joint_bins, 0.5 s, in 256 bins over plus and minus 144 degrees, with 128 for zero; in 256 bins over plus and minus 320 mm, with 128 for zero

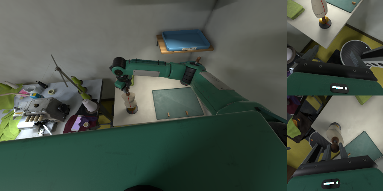R joints 65 10 -82 96 66 -97 -150, 497 53 357, 0 -1 -100, 80 -60 1, 27. L joints -49 21 11 127 61 -56 101, 248 254 206, 39 -54 -74, -89 -42 -16, 110. Torso joints 900. Base. Camera 119 -23 915, 49 -5 -87, -12 -99 -1

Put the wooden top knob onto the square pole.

127 128 127 127 127 129 128 48 128 128 128 128 128 128 128 255 128 128 128 128
